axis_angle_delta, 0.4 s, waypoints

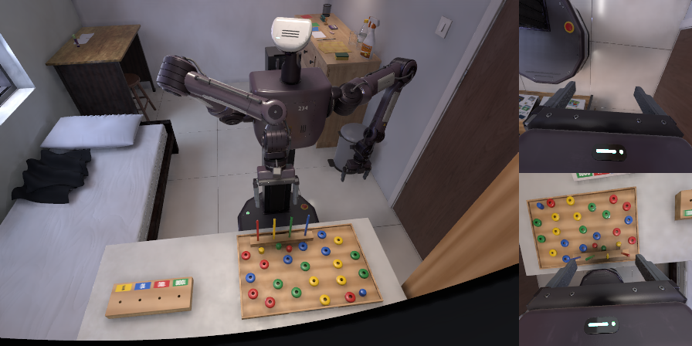R 436 -109 1006, 34 -1 -94, -3 -100 0, 110. L 53 380 643, 0 -1 -100, 0 100 -1, 110. Base. Camera 976 -221 1697, -70 8 -71, 12 99 -1

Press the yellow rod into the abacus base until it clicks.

right position: 0.5 -0.4 -5.6; rotation: -0.04 -1.00 -0.01 4.6; gripper: 5.5
left position: 0.0 0.0 0.0
